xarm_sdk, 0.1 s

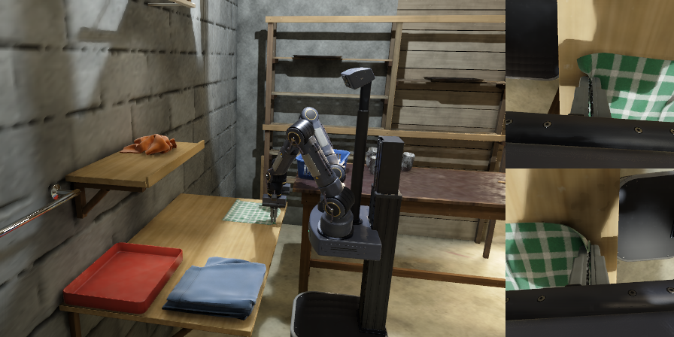R 342 -143 13, -1 0 -100, -100 0 1, 3. L 349 47 13, 1 0 -100, 100 -1 1, 2. Base. Camera 177 1826 770, 15 -95 -27, -99 -16 2
right.set_servo_cartesian([342.1, -143.0, 13.4, 179.7, 0.1, -90.2])
right.set_gripper_position(19)
left.set_servo_cartesian([349.3, 47.2, 13.1, 179.7, 0.0, 89.3])
left.set_gripper_position(19)
base.move(0.0, 0.0, 0.0)

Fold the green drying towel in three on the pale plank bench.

right.set_servo_cartesian([345.1, -143.7, 9.9, 179.7, -0.1, -90.3])
right.set_gripper_position(39)
left.set_servo_cartesian([351.7, 48.1, 9.7, 179.9, -0.2, 89.3])
left.set_gripper_position(0)
